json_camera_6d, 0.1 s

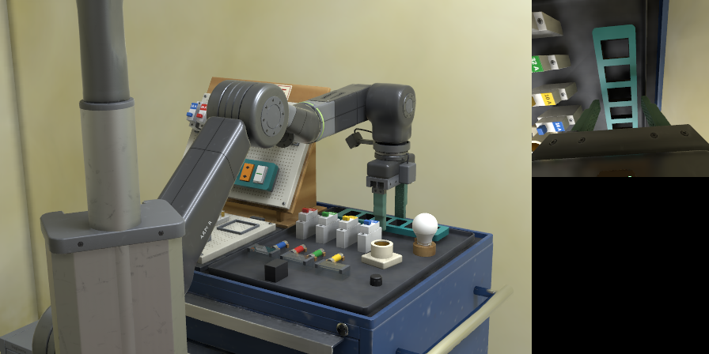R 241 81 1651, 2 97 26, 59 -22 78, 70. Base. Camera 547, -2 -96 -26
{"arm": {"position": [0.241, 0.081, 1.651], "rotation": [-0.808, -0.134, 0.574, 0.589, -0.221, 0.777], "gripper": 0.070}, "base": [0.000, 0.000, 0.000]}

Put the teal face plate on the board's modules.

{"arm": {"position": [0.240, 0.081, 1.652], "rotation": [-0.808, -0.137, 0.573, 0.589, -0.228, 0.775], "gripper": 0.030}, "base": [0.000, 0.000, 0.000]}
